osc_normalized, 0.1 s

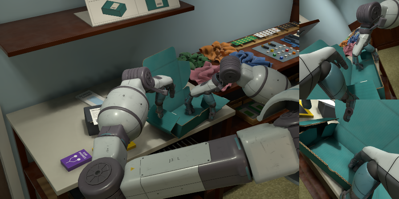R 703 -65 826, -7 -2 -100, 93 37 -7, 76, tips 21 12 153, 29 111 154, 6 107 154. L 716 112 936, 8 -25 -96, -46 85 -26, 62, tips 21 -1 153, 21 -112 154, 8 -55 93. Base. Camera -287 881 1732, 70 -48 -52, -57 -82 -2

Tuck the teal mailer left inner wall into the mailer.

[0.000, 0.000, 0.000, 0.000, 0.000, 0.000, -0.24, 0.000, 0.000, 0.000, 0.000, 0.000, 0.000, 0.000, 0.000, 0.000, 0.020, -0.051, 0.015, 0.089, 0.028, 0.073, 0.07, 0.000, 0.000, 0.000, 0.000, 0.006, 0.001, 0.000, 0.000, 0.000, 0.000, 0.000, 0.000]
